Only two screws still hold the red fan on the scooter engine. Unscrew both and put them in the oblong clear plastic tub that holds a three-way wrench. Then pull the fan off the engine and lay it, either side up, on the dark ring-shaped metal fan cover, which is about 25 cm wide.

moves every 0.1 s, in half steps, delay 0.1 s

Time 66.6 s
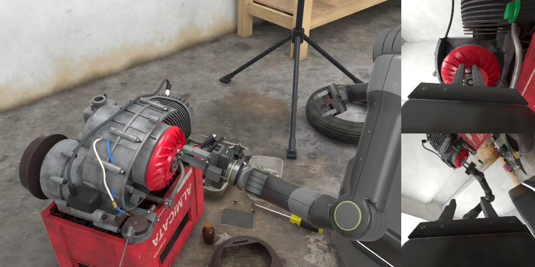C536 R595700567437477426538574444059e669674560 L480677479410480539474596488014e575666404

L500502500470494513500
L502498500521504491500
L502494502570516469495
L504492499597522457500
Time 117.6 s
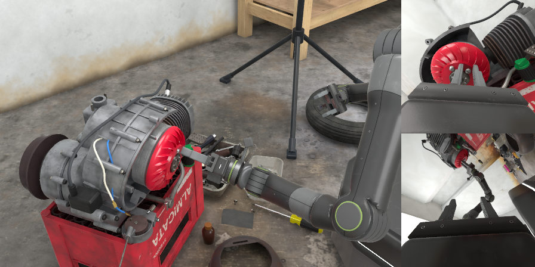C536 R595700567437477426538574444059e669674560 L480676478410480539513572568019e575665403

L503504504401480541500
L500506502399480543500
L498506500399478543500
L500504500407480540500
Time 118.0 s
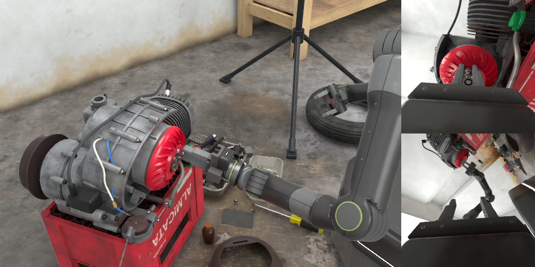C536 R595700567437477426538574444059e669674560 L480677479410481540480598502019e575666404

L500502500443488525500
L502500500481496509500
hold
hold
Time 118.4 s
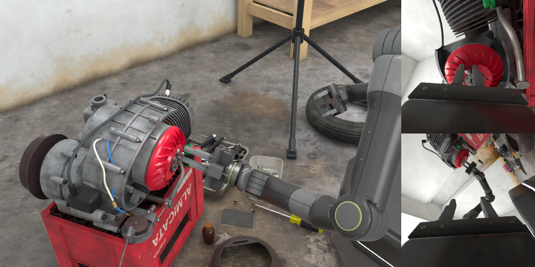C536 R595700567437477426538574444059e669674560 L480678479410481539466588466019e575666405

L500498500498500500489
L500498500504502497500
L502494500542508484500
L504492499582516466500
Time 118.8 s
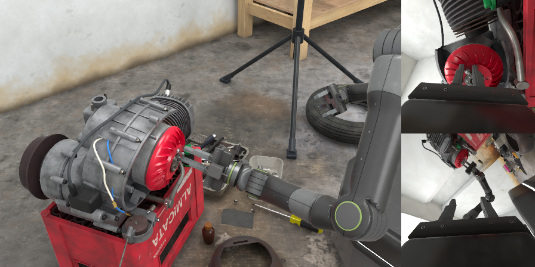C536 R595700567437477426538574444059e669674560 L480678479410481540468590471019e575666404

L504490499599520459500
L502490498601522457500
L501490496603522456500
L501492496595520460507
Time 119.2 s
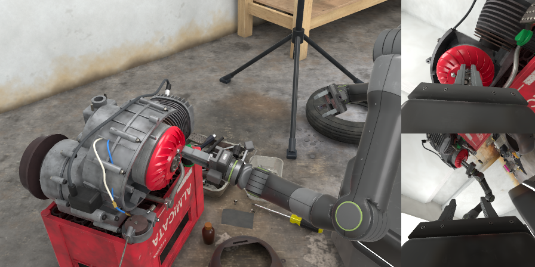C536 R595700567437477426538574444059e669674560 L481676478410480539500590544012e575666404

L499494496557512475500
L500498498512502496500
L500500502460492518500
L501502504420484534500
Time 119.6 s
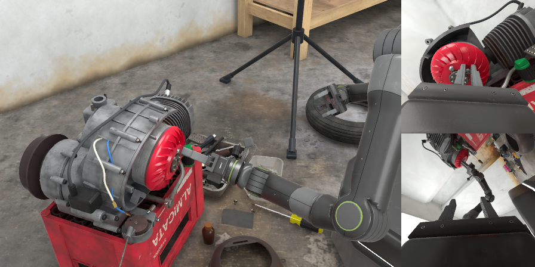C536 R595700567437477426538574444059e669674560 L480676478410480539513572568018e575665403

L501504504401480543500
L502506502397478544500
L500506500399478543500
L500504500407480540489
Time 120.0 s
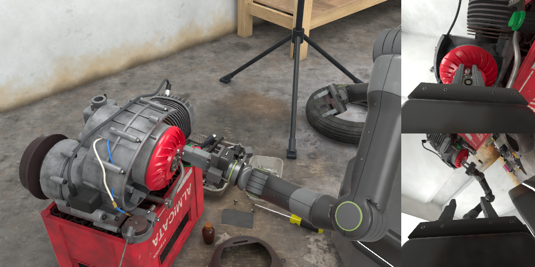C536 R595700567437477426538574444059e669674560 L480677479410481539480598501019e575666404

L500502500441488525500
L502500500485496506500
L502496500538508484500
L502490500582518466500
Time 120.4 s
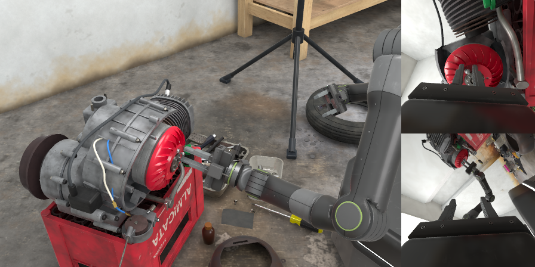C536 R595700567437477426538574444059e669674560 L480678479410481539468590471015e575666404

L502490498599520459500
L502490498603520456500
L499490496605522456495
L499492494597520459510
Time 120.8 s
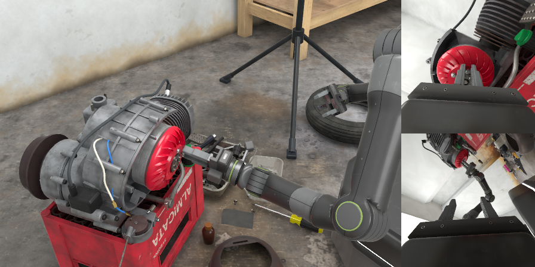C536 R595700567437477426538574444059e669674560 L481676479410480539499590544013e575666404

L499494496559512475506
L500498498511502494500
L500500500458492518500
L501502504420484536500
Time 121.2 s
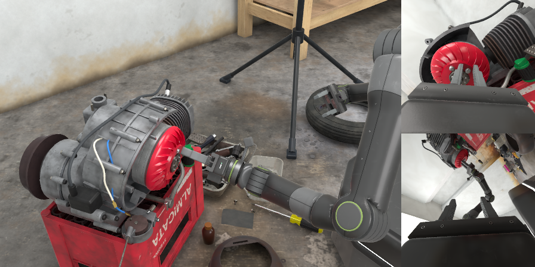C536 R595700567437477426538574444059e669674560 L480676478410481539514572568023e575665403

L501504504403480543500
L500506502399478543500
L500506500399478543500
L500506500407480540489
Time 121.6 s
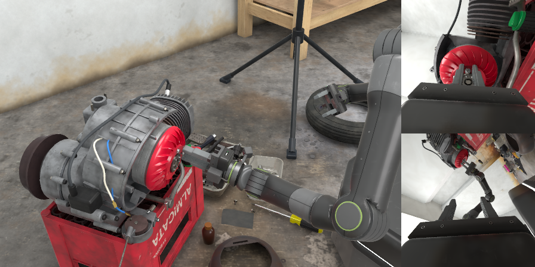C536 R595700567437477426538574444059e669674560 L480677479410480540479598502019e575666404

L500502500441488525500
L500500500485496506500
L502496500538508484500
L502494502582518466495
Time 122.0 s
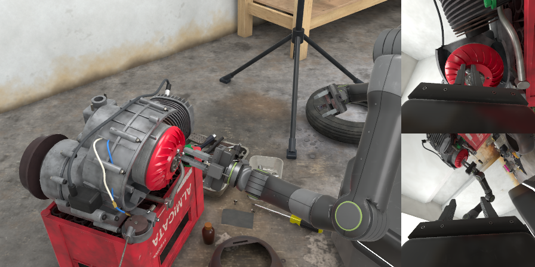C536 R595700567437477426538574444059e669674560 L480678478410480539468590471012e575666404

L502492500599522457504
L502490498602522454500
L502490498603522456500
L501492496595520460510
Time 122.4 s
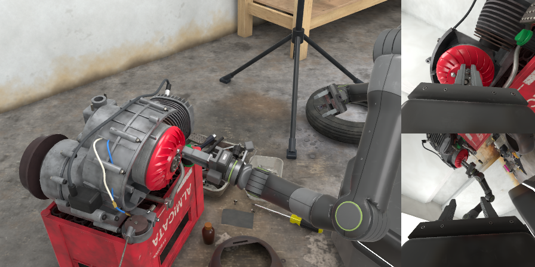C536 R595700567437477426538574444059e669674560 L480676478410480539500590544012e575665404

L502494498557512475507
L502496500512502496500
L500500502460492518500
L501502504420484534500
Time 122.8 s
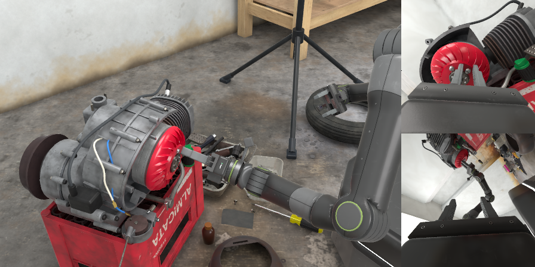C536 R595700567437477426538574444059e669674560 L481676478410480539513572568022e575665403

L501504504401480541500
L500506502397478544500
L500506500399478543500
L500506500409480540489
